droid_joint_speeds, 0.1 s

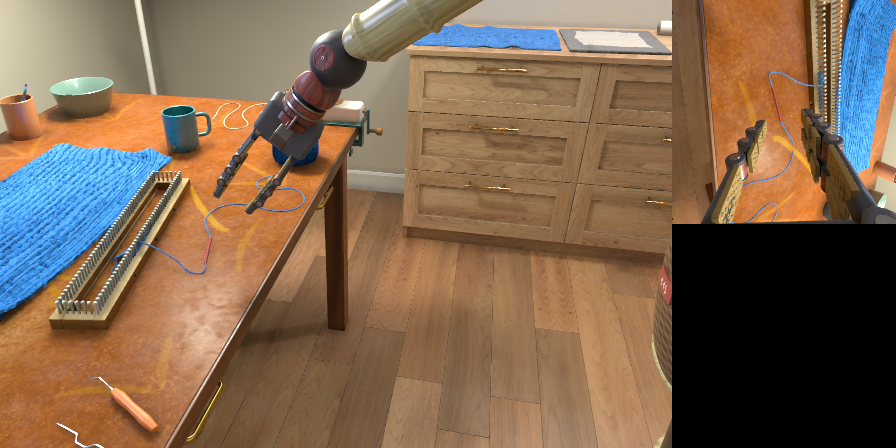R joints 6 23 86 14 21 21 61, 850 -52 123, 60 6 -80, 79 8 60, 45. Torso joints 269. Camera 482 753 567, 21 -84 -50, -97 -24 -2

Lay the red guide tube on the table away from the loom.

done
